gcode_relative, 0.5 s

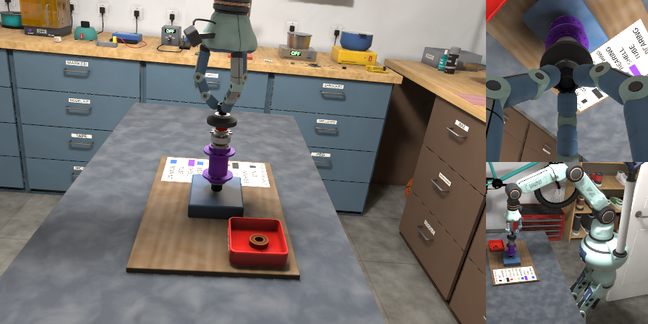R 561 95 1070, -1 -1 -100, -44 90 -1, 14, tips 0 -15 146, 13 7 146, -13 8 146. Base. Camera 606 -622 1271, 0 92 -40, 99 4 9

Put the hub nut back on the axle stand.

G91 G1 X0.5 Y-0.7 Z-0.2 A0.1 B-0.4 C-59.7 S0.0
